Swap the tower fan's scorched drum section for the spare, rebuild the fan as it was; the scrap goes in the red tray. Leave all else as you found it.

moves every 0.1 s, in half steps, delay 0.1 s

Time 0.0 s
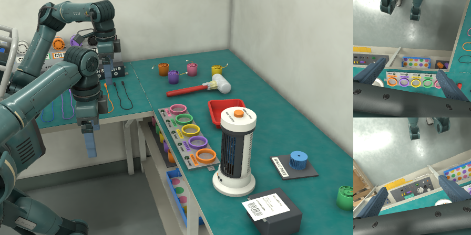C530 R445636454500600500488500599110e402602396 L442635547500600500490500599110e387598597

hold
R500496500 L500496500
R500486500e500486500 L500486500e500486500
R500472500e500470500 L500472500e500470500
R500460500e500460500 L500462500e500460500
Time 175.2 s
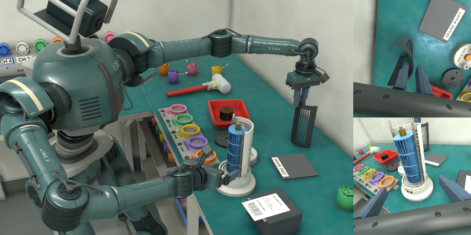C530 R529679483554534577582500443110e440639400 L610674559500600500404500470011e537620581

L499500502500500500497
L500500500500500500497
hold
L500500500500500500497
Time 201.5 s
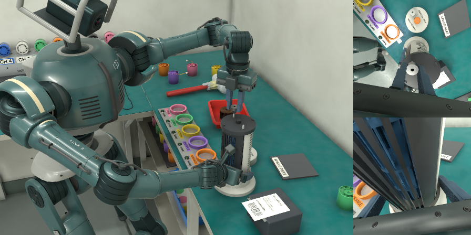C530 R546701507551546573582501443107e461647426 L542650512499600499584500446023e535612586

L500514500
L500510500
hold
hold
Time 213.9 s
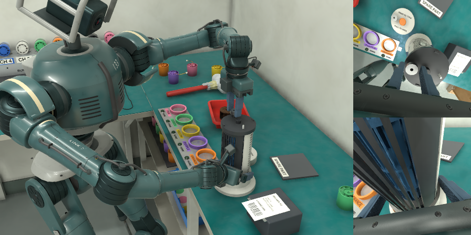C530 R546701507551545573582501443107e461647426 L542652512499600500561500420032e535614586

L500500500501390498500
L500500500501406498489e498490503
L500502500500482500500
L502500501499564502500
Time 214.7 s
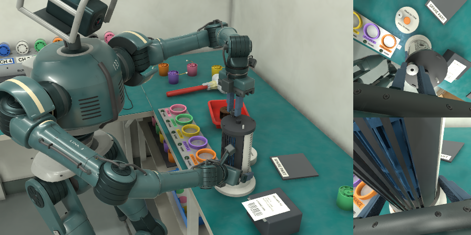C530 R546701507551545573582501443107e461647426 L542652513500600500539500408023e535614586

L501500498499610502500e500500500
L501500498499610502500
L501500498498612499500
L501500498498612499500
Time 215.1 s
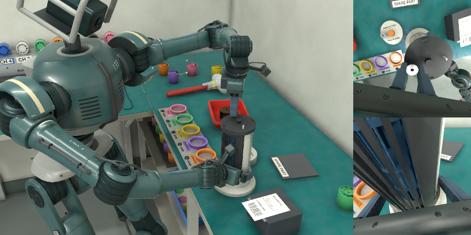C530 R546701507551545573582501443107e461647426 L542652513500600500458500409023e535615586

L501500498499612502500
L501500498499612502500e500500500
L499500497499610502500
L499502497497610501500
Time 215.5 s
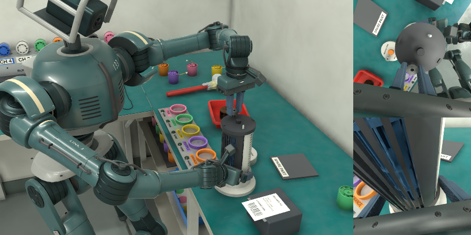C530 R546701507551545573582501443107e461647426 L542652513499600500405499470023e535616586

L499500497499610502500
L499500497499612502500
L499500497499612502500e500500500
L499502497499610502500
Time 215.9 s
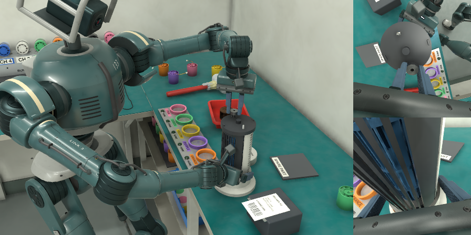C530 R546701507551546573582501443107e461647426 L542652513500600500413500550023e536617586

L499500497499612502500
L499500497499612502500
L498500499499610502500
L498500499499610502500
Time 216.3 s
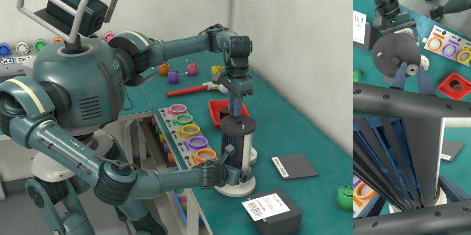C530 R546701507551546573582501443107e461647426 L542652513500600500479500598023e536618585

L498500499499610502500e500500500
L498500499499612502500
L498500499499610502500
L498500499500610500500
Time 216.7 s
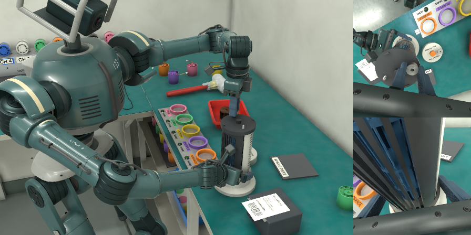C530 R546701507551546573582501443107e461647426 L542652513500600500558500582023e536619585

L498500499500610500500
L498500499499602502500e499498502
L498500499501566503500
hold
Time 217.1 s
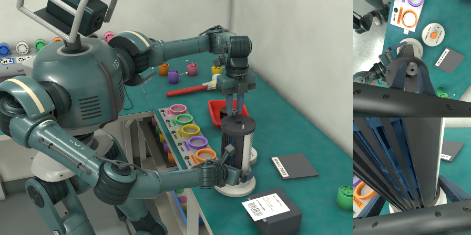C530 R546701507551546573582501443107e461647426 L542652513500600500596500527023e536619585

L500500500500504500500
hold
hold
L500500500500452500509
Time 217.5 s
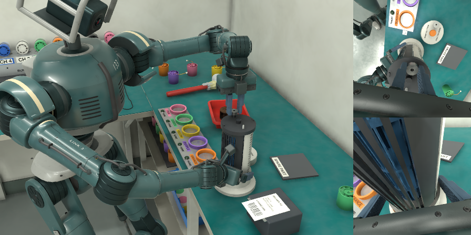C530 R546701507551546573582501443107e461647426 L542652513500600500597500525023e536619585

L500500500500406500500
L500500500500392500500
L500502500500390500500
L500502500502390501500e499492502
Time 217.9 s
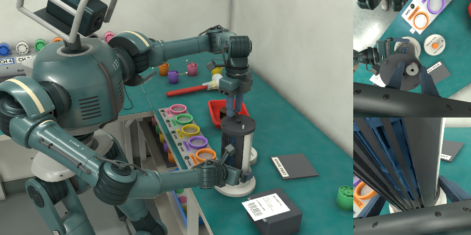C530 R546701507551546573582501443107e461647426 L542652513500600499553501584032e536619585

L500500500502390501500
L501498498501390498500
L501500498501388498500
L501500498501388498500
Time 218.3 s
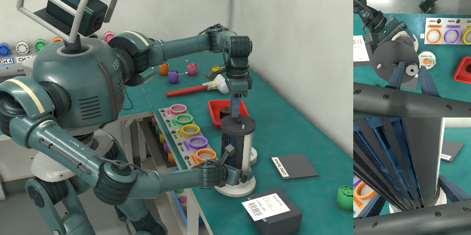C530 R546701507551546573582501443107e461647426 L542652513499600500474500597032e536618585

L500500500500390500500
L500500500500390500500e498490503
L500502500500390500500
L501500498501390498500
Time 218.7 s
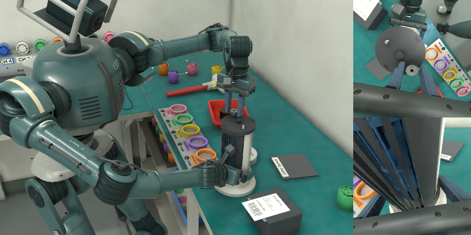C530 R546701507551546573582501443107e461647426 L542652513499600500411499546032e535616586

L500500500501390498500
L500500500500390500500
L500502500500390500500
L501500498500388500500e498488503
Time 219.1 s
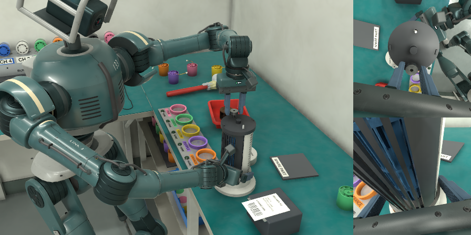C530 R546701507551546573582501443107e461647426 L542652513499600499406499466032e535616586

L501500498501390498500
L500500500501390498500
L500502500500388500500
L502500501500388500500
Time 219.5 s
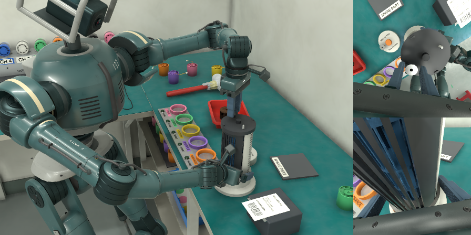C530 R546701507551546573582501443107e461647426 L542652512500600499462499407032e535615586

L500500500502390501500
L501500498502390501500
L501500498501390498500e499490502
L500500500501390498500
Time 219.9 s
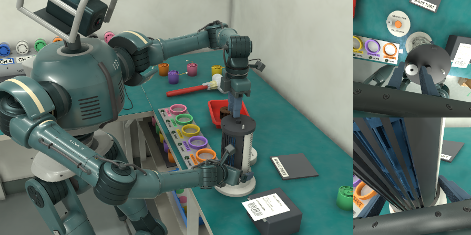C530 R546701507551546573582501443107e461647426 L542652512500600500543500410032e535614586

L500500500500390500500
L500502500500390500500
L500500500500404500489
L501500498500482500500
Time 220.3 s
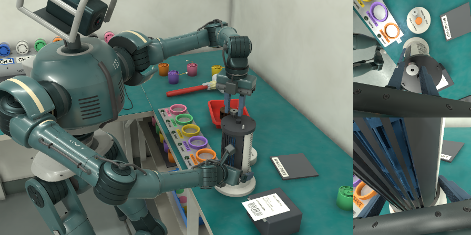C530 R546701507551546573582501443107e461647426 L542652513500600499594500467029e535613587

L501500498500564500500e501498496
L500500500500604500500
L500500500500612500500
L500500500500610500500
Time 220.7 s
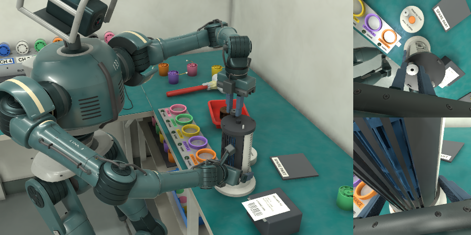C530 R546701507551546573582501443107e461647426 L542652513500600500557500418023e535614587

L501500498499610502500
L501500498499610502500e500500500
L501500498500610500500
L501500498500612500500
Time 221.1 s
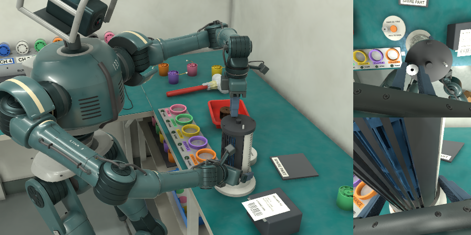C530 R546701507551545573582501443107e461647426 L542652513499600500478500402023e535615586

L501500498499612502500
L501500498497610501500
L501500498497610501500e499498502
L501500498497610501500
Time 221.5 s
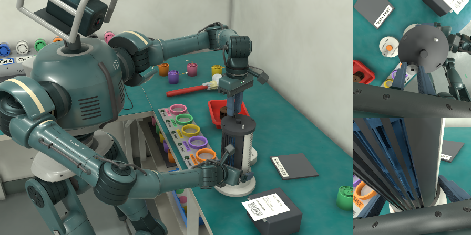C530 R546701507551545573582501443107e461647426 L542652513499600500413499451023e535615586

L499500497499610502500
L499500497500612500500
L499500497499610502500
L499500497499612502500
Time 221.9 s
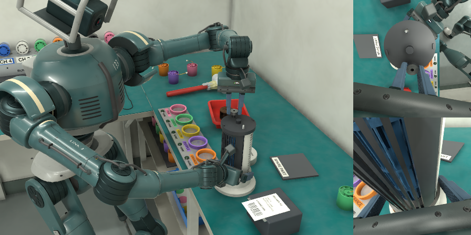C530 R546701507551546573582501443107e461647426 L542652513499600500405499531023e536617586

L499500497499612502500
L499500497499612502500e500498500
L499500497499610502500
L498500499499610502500
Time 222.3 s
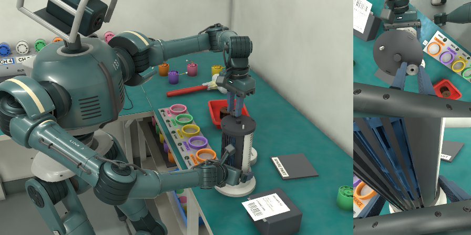C530 R546701507551546573582501443107e461647426 L542652513500600500459500591023e536617586

L498500499499610502500
L498500499499612502500
L498500499499610502500
L498500499499612502500e500502500
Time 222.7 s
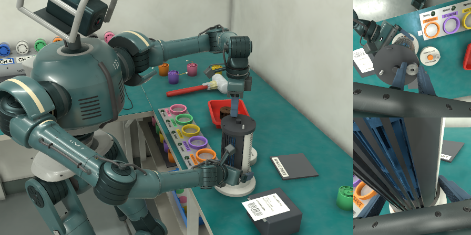C530 R546701507551546573582501443107e461647426 L542653513500600500539500592023e536619585

L498500499499610502500
L498500499500612500500
L498500499500604500500
L500500500502564501500
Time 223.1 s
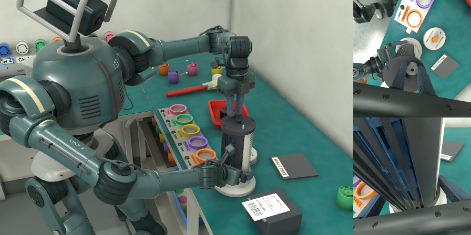C530 R546701507551546573582501443107e461647426 L542653512500600500594500535023e536619585

hold
L500500500500504500500
hold
hold
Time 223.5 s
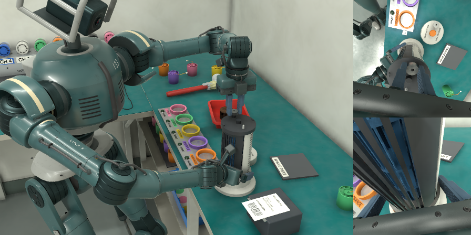C530 R546701507551546573582501443107e461647427 L542653512500600500597500525023e536620585

L500500500500456500509e499494502
L500500500500412500500
L500500500500396500500
L500502500500398500500
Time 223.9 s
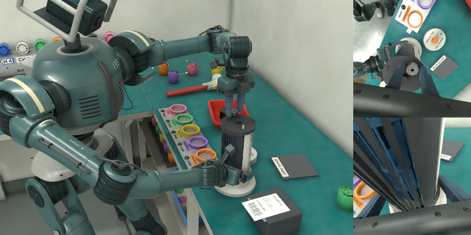C530 R546701507551546573582501443107e461647427 L542652513500600500573500569032e536619585

L500502500500396500500e498492503
L500500500500396500500
L500498500500396500500
L501500498500396500500
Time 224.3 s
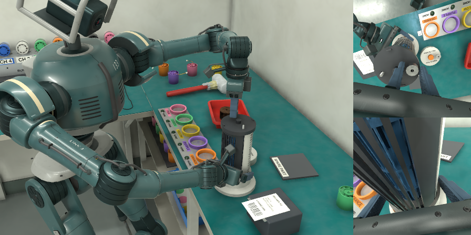C530 R546701507551546573582501443107e461647426 L542653513499600500503500600032e536618586

L501500498501396498500
L500500500501396498500
L500500500500398500500e498490503
L500500500500398500500
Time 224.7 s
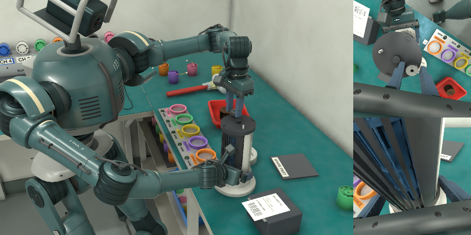C530 R546701507551546573582501443107e461647426 L542653512500600500432500573032e536617586

L502500501500398500500
L500500500500396500500
L500502500500396500500
L501502498500396500500
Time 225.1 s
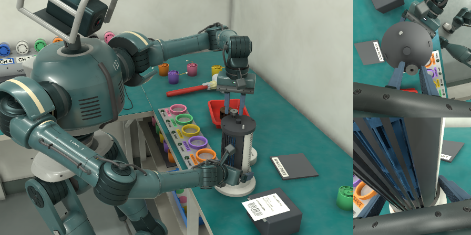C530 R546701507551546573582501443107e461647426 L542653513499600499400500505032e535617586

L501500498502396501500
L500500500502396501500e499490502
L500500500501398498500
L500500500501398498500
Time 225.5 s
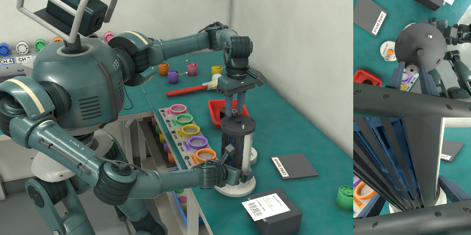C530 R546701507551545573582501443107e461647426 L542653513499600499425499434032e535615586

L500500500500398500500
L501500498500398500500
L501500498501396498500
L500500500503396499500e499490502
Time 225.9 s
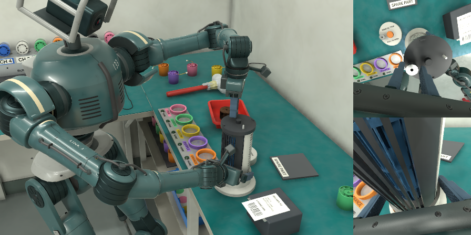C530 R546701507551545573582501443107e461647426 L542653512500600499493499400032e535615586

L500500500502396501500
L500500500500412500485
L501502498500484500500
L501502498500558500500
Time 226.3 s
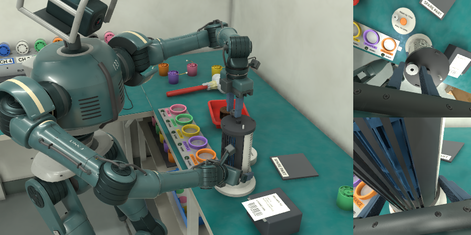C530 R546701507551545573582501443107e461647426 L542653513499600500542500409024e535614586

L501500498500596500500
L501500498500604500500
L501500498499604502500e500500500
L501500498499604502500
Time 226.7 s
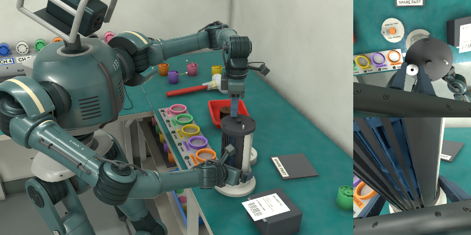C530 R546701507551545573582501443107e461647426 L542653513499600500470500405023e535615586

L501500498497604501500
L501500498497604501500
L501500498499602502500
L499500497499602502500
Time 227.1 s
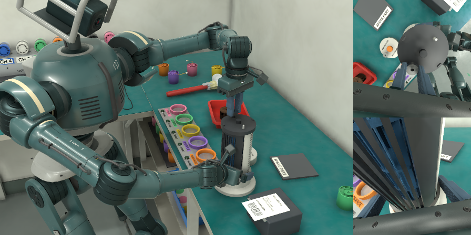C530 R546701507551545573582501443107e461647426 L542653513500600500412500453023e535616586

L499500497499604502500e500500500
L499500497499604502500
L499500497498602503500
L499500497498602503500
